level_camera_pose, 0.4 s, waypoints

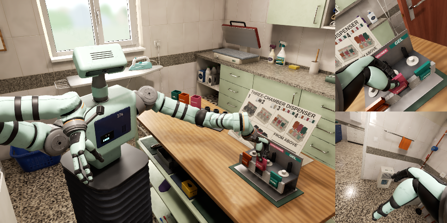R -212 421 532, 46 88 -12, -6 -11 -99, 81, tips 13 -10 103, 18 89 104, 3 90 105. L 386 628 837, 8 96 -25, -90 -4 -43, 3, tips 13 -30 105, 18 -46 106, 4 -46 104. Base. Camera 760, -1 43 90, 100 3 0
R447605383546588488494489401081t500500500i500500500m500500500 L596657459508596475410496457003t500500500i500500500m500500500 B500500500

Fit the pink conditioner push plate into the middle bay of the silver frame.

L596658459508596475410496457001t499494498i500503499m500504498 B501500500
